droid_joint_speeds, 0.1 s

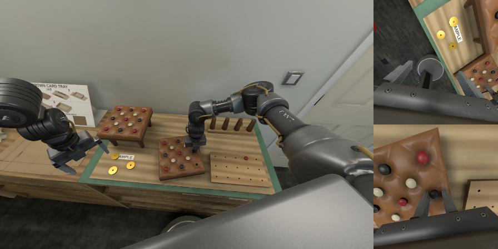R joints 78 22 -109 93 -68 -12 -11, 489 -172 75, 0 0 -100, -15 -99 0, 31. L joints 112 40 -117 125 -71 8 21, 440 270 284, 0 0 -100, 48 -88 0, 110. Torso joints 901. Base. Head -16 49. Camera 126 -22 744, 63 -18 -75, -27 -96 0

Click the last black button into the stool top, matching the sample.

[0.06, 0.07, 0.02, 0.13, -0.05, 0.01, 0.05, 0.70, 0.00, -0.01, 0.00, 0.00, 0.00, 0.00, 0.01, 0.00, 0.001, 0.000, 0.000, 0.00, 0.00, 0.00]
